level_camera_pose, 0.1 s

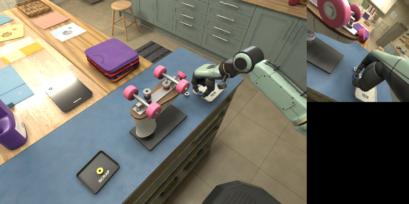R 189 600 559, 0 100 1, -66 0 75, 7, tips 20 38 148, 21 76 149, 8 53 78, -13 50 70. Camera 704, -2 76 64, 100 3 0
R547650390500600501434500575007t500500500i500500500m500500500r500500500

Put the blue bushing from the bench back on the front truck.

R547637390499600500428500569000t501508498i501492498m500501498r500500498
